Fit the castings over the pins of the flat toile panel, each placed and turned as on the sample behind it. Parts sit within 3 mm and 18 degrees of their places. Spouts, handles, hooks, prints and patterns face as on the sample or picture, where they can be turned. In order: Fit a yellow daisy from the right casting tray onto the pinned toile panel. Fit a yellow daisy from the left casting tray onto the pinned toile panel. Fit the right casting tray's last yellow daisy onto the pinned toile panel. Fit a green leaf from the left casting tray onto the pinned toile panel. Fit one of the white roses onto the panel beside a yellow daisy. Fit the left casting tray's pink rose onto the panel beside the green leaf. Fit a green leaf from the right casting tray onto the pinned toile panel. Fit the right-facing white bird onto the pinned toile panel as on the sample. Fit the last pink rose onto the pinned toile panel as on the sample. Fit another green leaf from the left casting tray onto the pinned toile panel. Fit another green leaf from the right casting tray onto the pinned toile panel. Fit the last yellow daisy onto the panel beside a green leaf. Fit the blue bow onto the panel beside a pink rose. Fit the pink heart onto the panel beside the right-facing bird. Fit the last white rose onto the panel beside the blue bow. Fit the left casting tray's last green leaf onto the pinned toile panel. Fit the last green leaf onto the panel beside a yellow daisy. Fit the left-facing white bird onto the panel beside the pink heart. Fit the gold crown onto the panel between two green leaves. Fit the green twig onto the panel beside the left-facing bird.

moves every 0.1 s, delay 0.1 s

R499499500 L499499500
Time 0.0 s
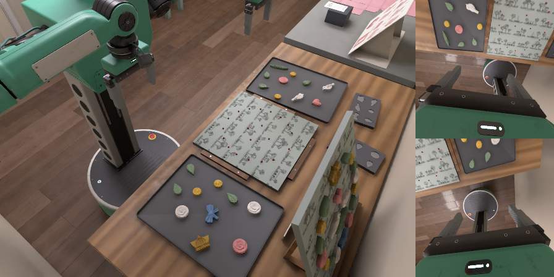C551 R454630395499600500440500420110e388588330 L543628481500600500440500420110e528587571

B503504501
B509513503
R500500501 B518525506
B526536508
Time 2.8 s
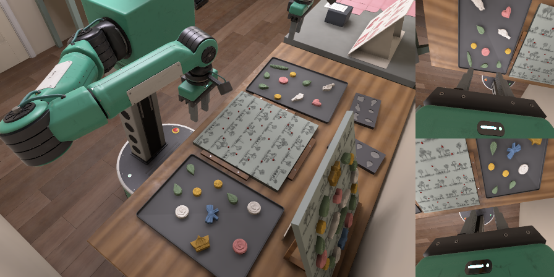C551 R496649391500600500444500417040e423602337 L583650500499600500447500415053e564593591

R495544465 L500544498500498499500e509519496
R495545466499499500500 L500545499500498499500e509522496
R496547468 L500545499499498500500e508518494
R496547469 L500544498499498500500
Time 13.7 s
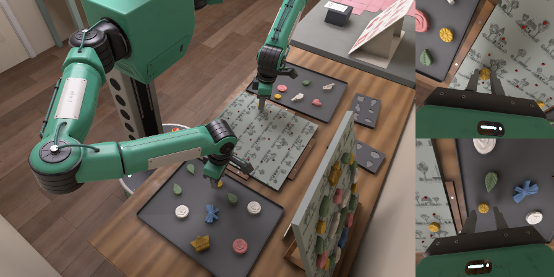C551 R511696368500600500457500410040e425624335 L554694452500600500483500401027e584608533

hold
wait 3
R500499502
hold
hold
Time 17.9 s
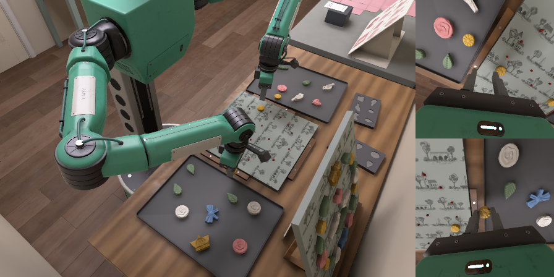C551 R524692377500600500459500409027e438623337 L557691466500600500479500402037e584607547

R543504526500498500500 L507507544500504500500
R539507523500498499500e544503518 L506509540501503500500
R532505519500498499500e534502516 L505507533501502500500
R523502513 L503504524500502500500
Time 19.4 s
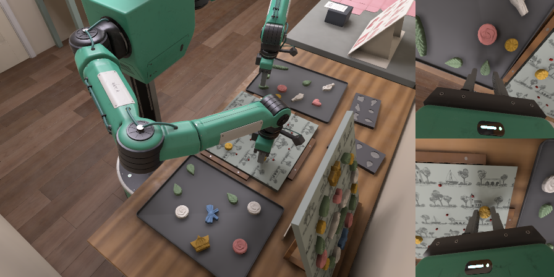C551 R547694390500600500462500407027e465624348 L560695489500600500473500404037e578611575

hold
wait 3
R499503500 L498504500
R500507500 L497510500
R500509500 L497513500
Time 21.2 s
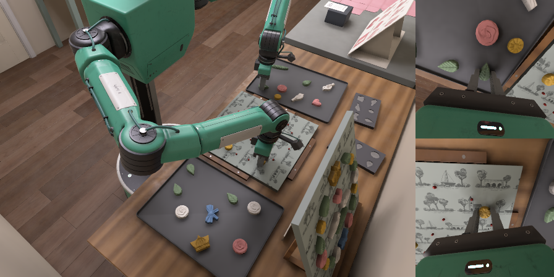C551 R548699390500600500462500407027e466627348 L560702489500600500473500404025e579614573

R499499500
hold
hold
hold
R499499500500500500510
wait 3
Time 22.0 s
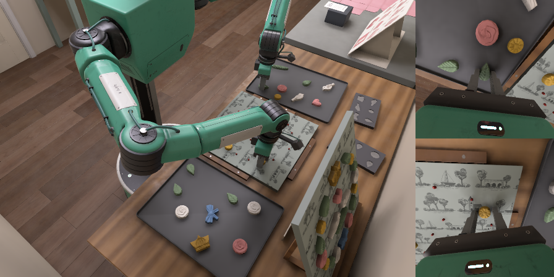C551 R548699390500600500462500407037e466627348 L560702489500600500473500404025e579614573

R499498500 L499497500
R499493500 L499490500
R498488497 L499483497
R496485491 L501480490500503500500
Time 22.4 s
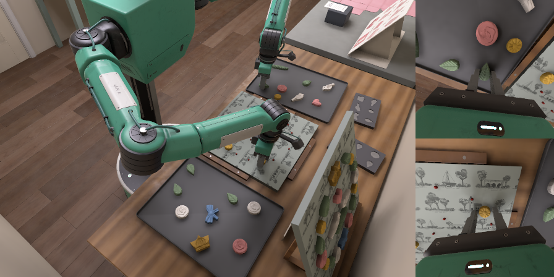C551 R548698390500600500462500407037e466627348 L560699489500600500473500404025e578613574

R493485482500499500516 L504481480500508500500
R491488469 L507484465501513500500
R489491457500499500500 L510488452500517500500e511489450
R487496451500498500500 L512493445500519500500
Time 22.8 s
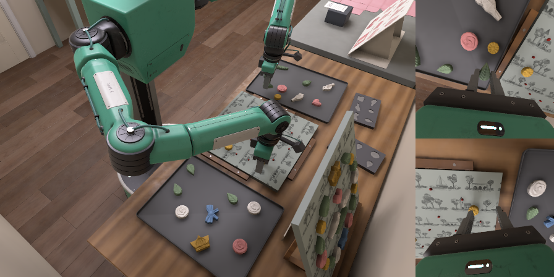C551 R545692380500600500463500407053e461624345 L563692478500600500460500409025e581609566

R486502450 L513497444499520500500
R486508451500498500500 L513504445499521500500
R487510455 L512507450499519500500
R490508463500499500500e488502495 L509507459499515499500e501506459
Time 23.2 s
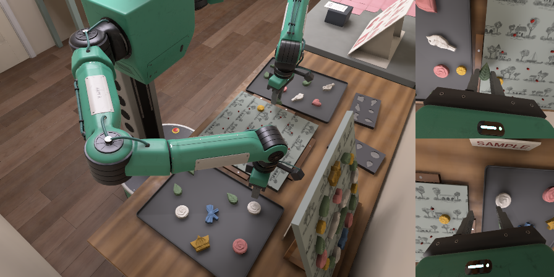C551 R540694359500600500466500406053e451625341 L569692454499600500434500425025e584608543

R493504474 L507504471499511499500e499503469
R495501486 L504501484500507499500
R497499494 L502500494500503500500
hold
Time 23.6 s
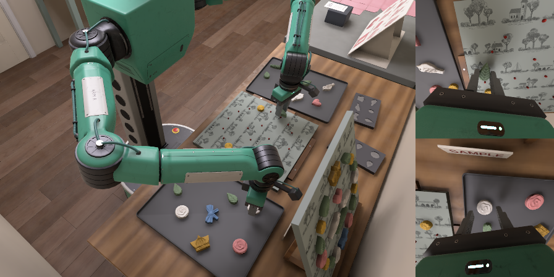C551 R538696348500600500466500406053e446625339 L572694443500600501424501435025e584609530

hold
hold
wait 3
R500499502
L500499502
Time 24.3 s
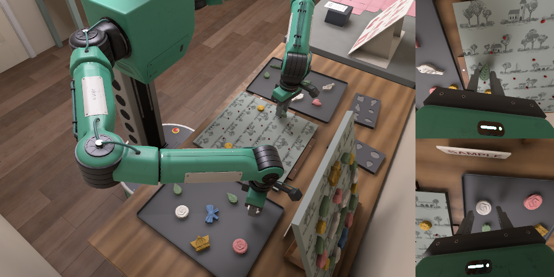C551 R538696348500600500466500406053e446625339 L572694443500600500424500435025e584610529

hold
hold
hold
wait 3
R500504501 L500504500
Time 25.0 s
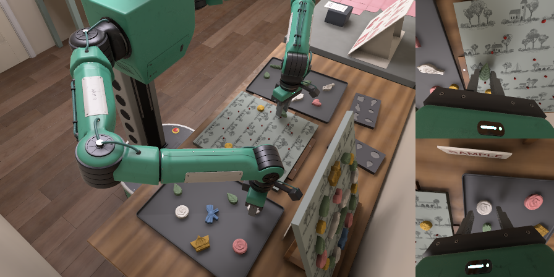C551 R538696348500600500466500406053e446625339 L572694443500600500424500435025e584610530

R500509501 L500507500500501500500
R500512501 L500509500
R500511501 L499507500
R499508501 L499506501
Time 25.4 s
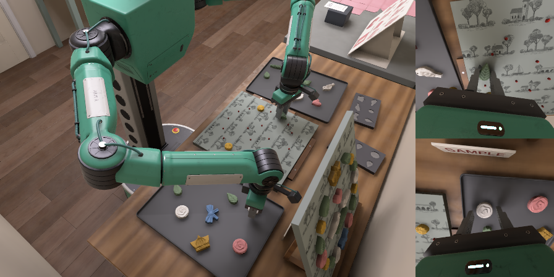C551 R538700348500600500466500406053e447627339 L573697443500600501423500436025e585611529

R499504501500499499460 L499504501
R499502501500500500460 L499503501
R499500501500500500460 L499502501
hold
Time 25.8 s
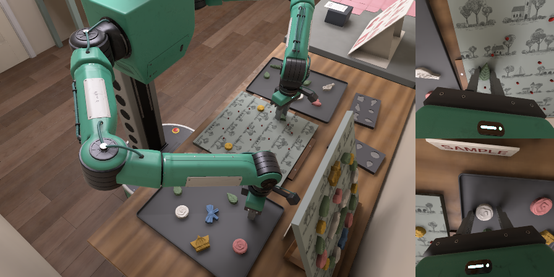C551 R538702349500600500467500406053e447628339 L572699443500600500423500436025e585613529

hold
R500499501500500500490
R500499501499500500490
R500499501499500500490
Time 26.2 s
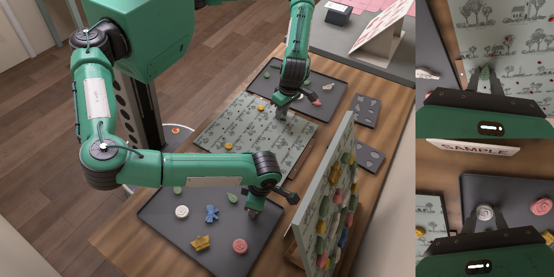C551 R538702349500600500467500406039e447628339 L572699443500600500423500436025e585613529

R500499501500500500500
hold
hold
R499499500 L500499501
hold
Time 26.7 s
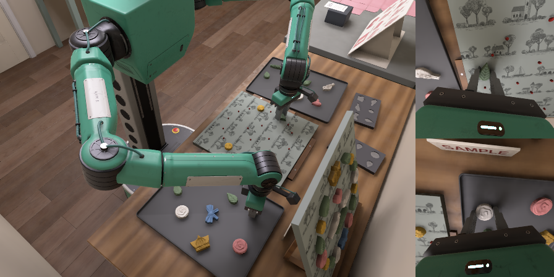C551 R538702349500600500467500406039e447628340 L572699443500600500423500436025e585613529

hold
hold
L499499501500500500510
hold
hold
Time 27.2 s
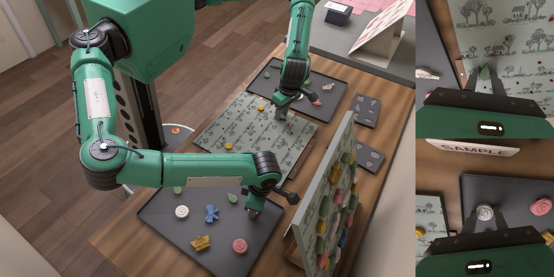C551 R538702348500600500467500406039e447628339 L572699443500600500423500436035e585613529

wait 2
R499493501 L499496501
R499485502 L500491501
R498480508500503500500 L501487507
R497480516500508500500 L502485514499500499518
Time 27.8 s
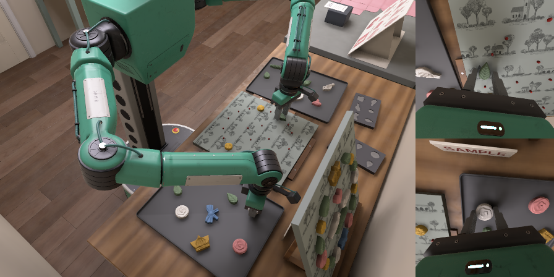C551 R538700349500600500467500406039e446627339 L573697442500600500423500436035e585612529

R493482530500515500500 L505486527499501499500
R490485545500522500500 L507489540500501500500
R488490555500527500500 L509493549e498496547
R487494560500530500500 L511497553500502500500e495498550
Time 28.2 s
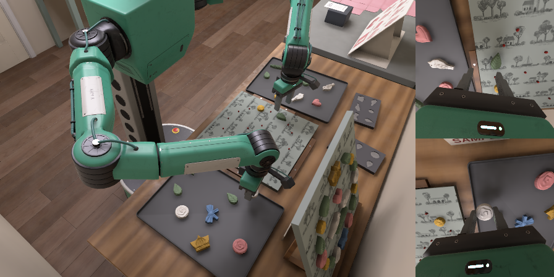C551 R535693360500600500448500415039e445624339 L574692453500600500423500436053e585610541

R487501561500530500500 L511504553e493503550
R487508559501529500500 L510510551501501500500
R489509550501525500500 L508510544501501500500
R491507539501520500500 L506507535
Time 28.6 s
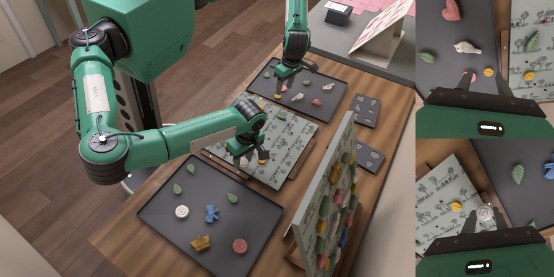C551 R530693386500600499417500445039e449624340 L579693476500600499422500438053e581610564

R493503525501514500500 L504502522500501500500
R495501513500508500500 L502500511
hold
hold
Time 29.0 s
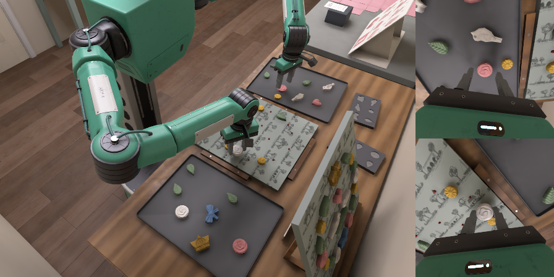C551 R527695398500600500406500465039e453626342 L581696486500600499421500439053e578613575

R499499500 L499499500
hold
hold
hold
hold
